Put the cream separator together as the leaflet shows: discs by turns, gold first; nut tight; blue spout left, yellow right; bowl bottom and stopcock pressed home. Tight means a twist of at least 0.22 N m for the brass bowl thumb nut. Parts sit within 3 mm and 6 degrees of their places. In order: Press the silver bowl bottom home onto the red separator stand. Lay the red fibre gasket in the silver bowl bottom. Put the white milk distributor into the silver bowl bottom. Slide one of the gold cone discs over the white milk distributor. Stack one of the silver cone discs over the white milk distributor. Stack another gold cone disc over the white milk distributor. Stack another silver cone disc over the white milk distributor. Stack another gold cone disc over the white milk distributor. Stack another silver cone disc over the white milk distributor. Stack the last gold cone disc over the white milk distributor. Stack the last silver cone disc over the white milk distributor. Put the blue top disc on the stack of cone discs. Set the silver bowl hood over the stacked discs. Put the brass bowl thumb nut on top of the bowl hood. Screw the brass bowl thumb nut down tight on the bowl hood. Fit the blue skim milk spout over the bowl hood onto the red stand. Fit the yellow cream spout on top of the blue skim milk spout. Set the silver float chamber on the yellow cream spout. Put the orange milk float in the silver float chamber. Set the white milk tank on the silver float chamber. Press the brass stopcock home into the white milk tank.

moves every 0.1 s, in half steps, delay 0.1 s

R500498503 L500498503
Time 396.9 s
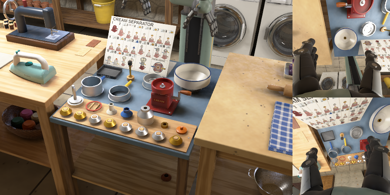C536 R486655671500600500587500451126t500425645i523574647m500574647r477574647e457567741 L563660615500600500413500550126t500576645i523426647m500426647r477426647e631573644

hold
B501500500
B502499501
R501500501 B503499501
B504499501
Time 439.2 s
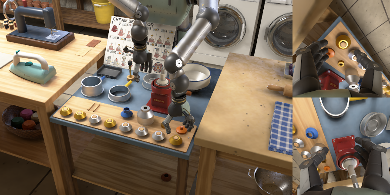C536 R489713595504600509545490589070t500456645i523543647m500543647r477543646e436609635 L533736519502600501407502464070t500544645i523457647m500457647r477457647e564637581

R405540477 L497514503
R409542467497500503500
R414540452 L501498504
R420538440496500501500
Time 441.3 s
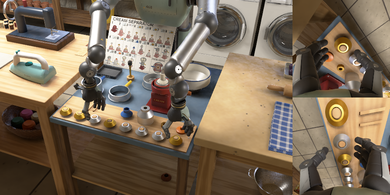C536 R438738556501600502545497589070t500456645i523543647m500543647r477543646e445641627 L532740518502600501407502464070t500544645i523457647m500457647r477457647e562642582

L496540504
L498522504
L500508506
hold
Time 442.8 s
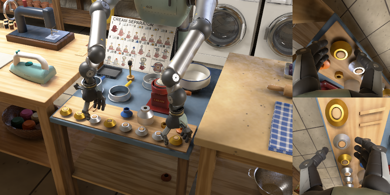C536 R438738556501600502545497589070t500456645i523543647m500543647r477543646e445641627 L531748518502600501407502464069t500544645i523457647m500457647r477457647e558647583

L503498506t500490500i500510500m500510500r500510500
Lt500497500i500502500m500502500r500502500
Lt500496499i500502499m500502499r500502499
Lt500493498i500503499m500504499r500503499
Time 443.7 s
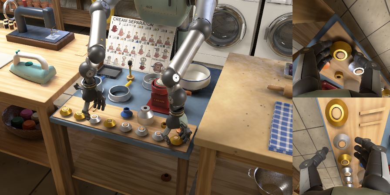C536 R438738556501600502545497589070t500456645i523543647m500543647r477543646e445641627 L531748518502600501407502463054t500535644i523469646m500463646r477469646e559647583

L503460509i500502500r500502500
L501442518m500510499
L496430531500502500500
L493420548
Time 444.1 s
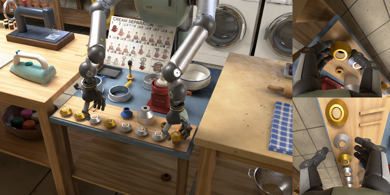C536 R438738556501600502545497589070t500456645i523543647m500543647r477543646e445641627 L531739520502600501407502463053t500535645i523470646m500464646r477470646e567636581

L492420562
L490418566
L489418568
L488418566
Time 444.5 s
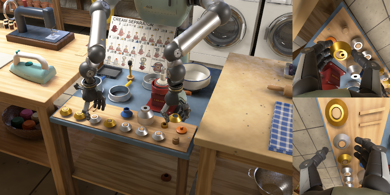C536 R438738556501600503545497589070t500456645i523543647m500543647r477543646e445641627 L529721533502600500407502464053t500535645i523470646m500464647r477470646e581623581

L489420565e521438513
L488420566e513424520
L489418568e510428523
L487424572e509436524
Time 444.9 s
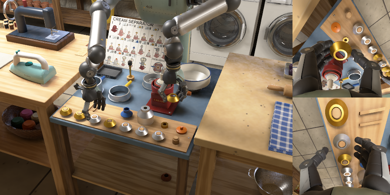C536 R438738556501600503545497589070t500456645i523543647m500543647r477543646e445642627 L527704547502600500407502464053t500535645i523470646m500464647r477470646e586608585

L487432577e509440524
L487442586e511456520
L485456593e508462520
L482474596e501464518
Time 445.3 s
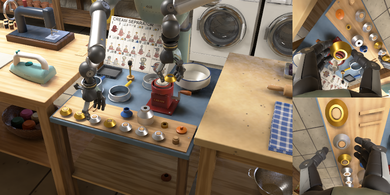C536 R438738556501600503545497589070t500456645i523543647m500543647r477543646e445642627 L524691564502600501407502464053t500535645i523470646m500464647r477470646e590597591

L484490597e497478511
L484506594e494494503
L487516583
L489518562
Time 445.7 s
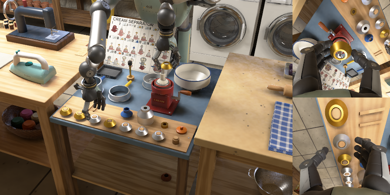C536 R438738556501600503545497589070t500456645i523543647m500543647r477543646e446642627 L521690585502600501407502464053t500535645i523470646m500464647r477470646e590594592

L493514542
L498506521
hold
hold
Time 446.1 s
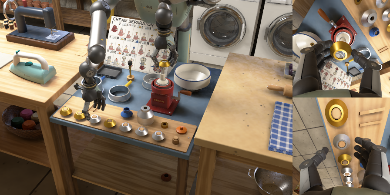C536 R438738556501600502545497589070t500456645i523543647m500543647r477543646e445642627 L520693592502600501407502464053t500535645i523470646m500464647r477470646e589594592

hold
hold
L499498501
L497500500
hold
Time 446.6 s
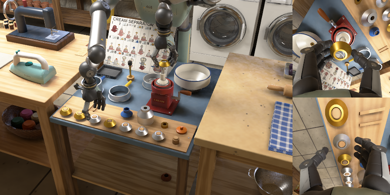C536 R438738556501600502545497589070t500456645i523543647m500543647r477543646e445642627 L520693592502600501407502464053t500535645i523470646m500464647r477470646e588595592

hold
hold
R501512507 L494516500
R501526510 L490534498
R501530507 L493554498500500497500
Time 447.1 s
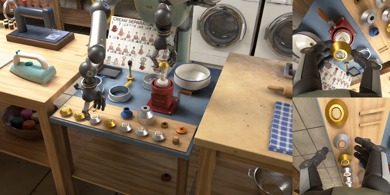C536 R438740556501600503545497589070t500456645i523543647m500543647r477543646e446644627 L519695591502600501407502464053t500535645i523470646m500464647r477470646e586597590

R501524504 L497566500
R503522506 L500570503
R500518506 L500564503e482536484
R500514506 L500548503e486526488
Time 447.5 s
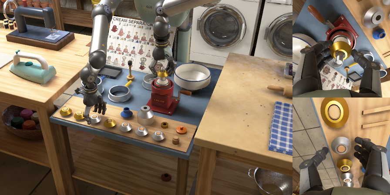C536 R438746556501600503545497589070t500456645i523543647m500543647r477543646e448648627 L518710591503600502407504464053t500535645i523470646m500464647r477470646e582605586

R500510506 L500530503e490518493
R500504506 L500514503
hold
hold
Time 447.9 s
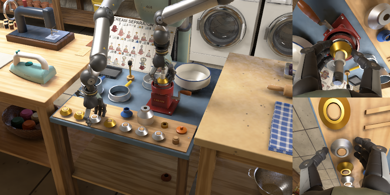C536 R438748556501600503545497589070t500456645i523543647m500543647r477543646e449650627 L518715591503600501407503464053t500535645i523470646m500464647r477470646e581607585

hold
R501498507
R503498509
hold
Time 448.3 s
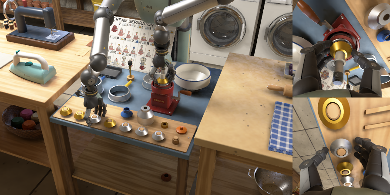C536 R438748557501600502545497589070t500456645i523543647m500543647r477543646e449650627 L518715591503600502407503464053t500535645i523470646m500464647r477470646e581607585

hold
hold
R498496504t500504500i500497500m500496500r500496500 L500502503t500496500m500505500r500501500
R498496504499498499500t500507500i500493500m500493500r500493500 Lt500499500i500500501m500501500r500501500
Rt500510500i500490500m500490500r500490500 Lt500501500i500499500m500499500r500499500
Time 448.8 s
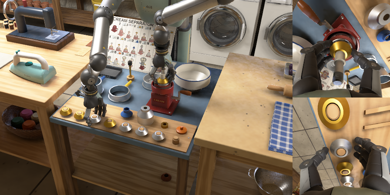C536 R438748557501600502544497590064t500458645i523540647m500540647r477540646e448649627 L518715591503600501407503464054t500535645i523470646m500463647r477469646e581607585

R498498504500502500500t500503500i500498500m500499500r500499500
Rt500504500i500499500m500498500r500498500 L501502501t500502500i500499500m500499500r500499500
Rt500506499i500498499m500496499r500498499 L501502501t500502500i500498500r500498500
Rt500508498i500497499m500494499r500496499 Lt500506500i500495500m500495500r500495500
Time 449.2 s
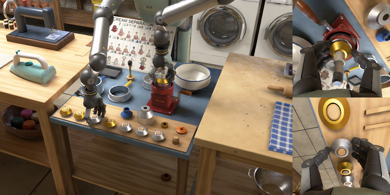C536 R438748556501600502545497589057t500462645i523536647m500537647r477536646e448650627 L518716591503600501407503464057t500536644i523468646m500461647r477468646e581607585

Rt500507499r500497500 Lt500511500i500489500m500491499r500489500
Rt500508499i500496500m500492499r500496500 Lt500513500i500487500m500490499r500487500
R501494507m500491499 L500496503t500511500i500489500m500494500
R501478507i500497500m500490499r500497500 L500480503t500509500i500494500m500498500r500495500
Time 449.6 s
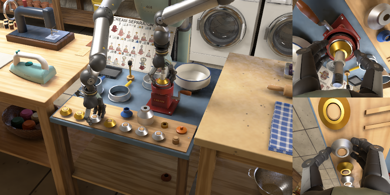C536 R438748556501600502545497589055t500465644i523532646m500537646r477531646e448649627 L518716591503600501407503464078t500547644i523456647m500452646r477456646e581607585

R503460509t500508499i500498500 L500462500500498500500t500502500i500498500m500501500
R514442512i500498500m500489499r500498500 L508450485499494501500t500499500m500502500
R529432519 L515450464500488500500
R547426524 L526466437500480500500
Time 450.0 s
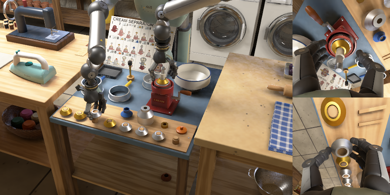C536 R441737558501600502545498589055t500465645i523531646m500537647r477530646e441638628 L520707587503600501409503460079t500549644i523454647m500453646r477454646e585603587

R563424529 L534484416499472501500t500498500m500501500
R568424532 L539494407497470500500e523506501
R568424532 L537496408499470499500e513506499
R567426531e503446506 L536496409499470501500e506510497
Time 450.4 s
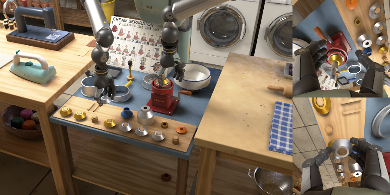C536 R455720564501600502545498589055t500465645i523531646m500537647r477530646e434625631 L528704567502600501419503441077t500548644i523454647m500453646r477454646e591604588

R565426529e511446506 L536496409499470501500
R565426529e518440508 L537494411497472500500
R567426531e524438508 L536494412497472500500
R568428532e528440510 L534494411497470500500
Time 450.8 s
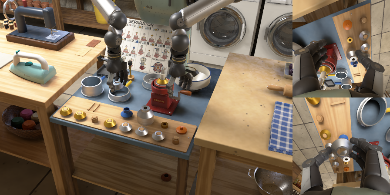C536 R470704570501600502545498589055t500465645i523531646m500537647r477530646e437611634 L536704546501600501435502424077t500548644i523454647m500453646r477454646e592606587

R570432531e529446511 L536494409497470500500
R575438534e539444510 L536494409497470500500
R581446537e541454509 L534494411497470500500
R583460540e537476501 L533496418497472500500
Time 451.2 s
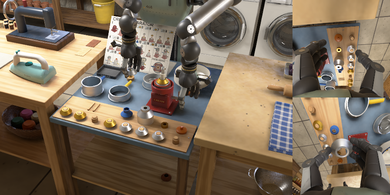C536 R484692576500600502545498589055t500465645i523531646m500537647r477530646e442601635 L543703528500600501451501413077t500548644i523454647m500453646r477454646e587608585

R590474542e537490496 L530496423497474500500
R590490542e541496492 L519494444497482500500
R592502543 L513494464500488500500
R585514538499500499500 L508496485
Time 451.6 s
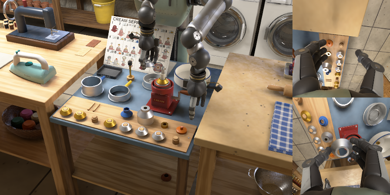C536 R506688586500600502545498589055t500465645i523531646m500537647r477530646e453597635 L549702512500600501467501406077t500548644i523454647m500453646r477454646e574616583

R578520537 L501496499497498500500
R557518529
R537512520
R517506509
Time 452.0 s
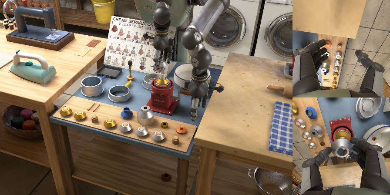C536 R520692592501600502545498589055t500465645i523531646m500537647r477530646e460600632 L549702511500600500468500405077t500548644i523454647m500453646r477454646e574616583

R501502504
hold
hold
R500498503
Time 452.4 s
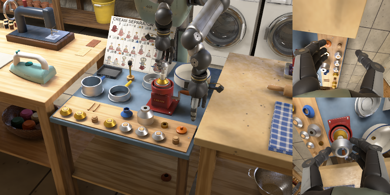C536 R520693592501600502545498589055t500465645i523531646m500537647r477530646e460600632 L549702511500600500468500405077t500548644i523454647m500453646r477454646e574616583

hold
R499498501 L500498506
R497498500 L500498508
hold
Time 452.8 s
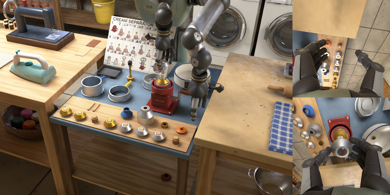C536 R520693591501600502545498589055t500465645i523531646m500537647r477530646e460600632 L549702512500600500468500405077t500548644i523454647m500453646r477454646e574616583

hold
hold
R499516501503500500500
R497536500
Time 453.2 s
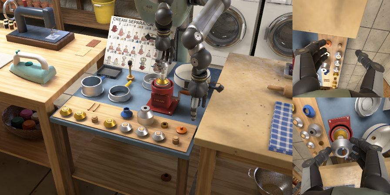C536 R520694591501600503545497589055t500465645i523531646m500537647r477530646e461601631 L549702512500600500468500405077t500548644i523454647m500453646r477454646e574615583

R497552500503500500500 L500498503
R499564501
R498566504
R498560504
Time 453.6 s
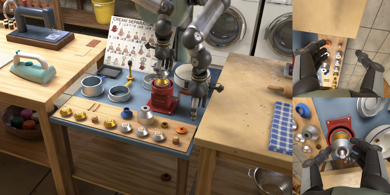C536 R520707591501600504545496589055t500465645i523531646m500537647r477530646e461609628 L549702511500600500468500405077t500548644i523454647m500453646r477454646e574616583

R500546503
R500528503
R498514504
hold
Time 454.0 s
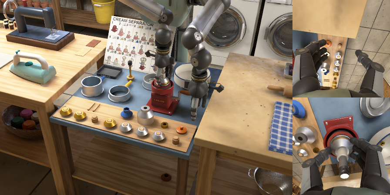C536 R520715591501600504545496589055t500465645i523531646m500537647r477530646e462614627 L549702512500600500468500405077t500548644i523454647m500453646r477454646e574615583

hold
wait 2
R499498501t500506499m500492499
R499500501t500502500i500499500m500497500r500499500
Rt500499500i500501500m500501500r500501500
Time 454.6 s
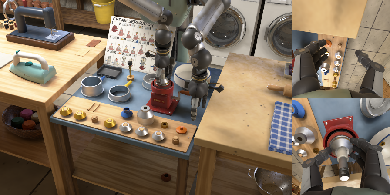C536 R520715591501600504545496589055t500465645i523531646m500537647r477530646e462614627 L549702512500600500468500405077t500548644i523454647m500453646r477454646e574615583

hold
Rt500499500i500502500m500501500r500502500
Rt500499500m500501500
Rt500497500i500503500m500503500r500504500
Rt500493500i500509500m500506500r500509500
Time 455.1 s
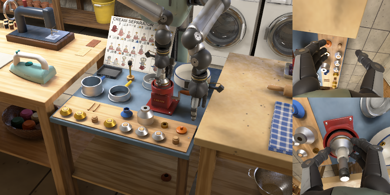C536 R520715591501600504545496589060t500463645i523533646m500540647r477532646e462614627 L549702512500600500468500405077t500548644i523454647m500453646r477454646e574616583

Rt500490500i500512500m500509500r500512500
R500496503i500511500r500511500
R500478503
R499456501t500497500m500500499e503470509
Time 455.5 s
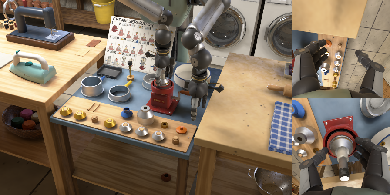C536 R520713591501600504545496589076t500454645i523545646m500548647r477544646e462613627 L549702512500600500468500405077t500548644i523454647m500453646r477454646e574616583

R496432501500502500500
R490414498500506500500m500498500
R475412488500516500500
R458424476499524501500e489454521
